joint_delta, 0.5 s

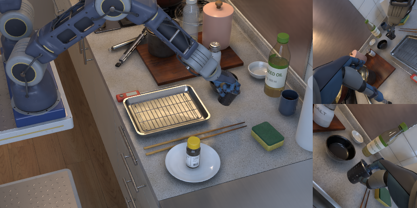R joints 23 45 5 93 57 10 -75, 802 -297 74, 2 -1 -100, 100 1 2, 13, tips 12 39 102, 20 49 105, 5 81 106, -8 34 50. L joints -12 -4 20 124 -35 31 57, 567 -43 286, 0 0 -100, -100 0 0, 81, tips 13 10 103, 18 -89 104, 3 -89 105, -11 -90 102. Torso joints 605. Camera 157 -1512 1192, 24 72 -65, 95 -33 -1

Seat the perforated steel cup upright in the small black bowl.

R660499795570452291397487t502506498i499491497m500500500r500501498
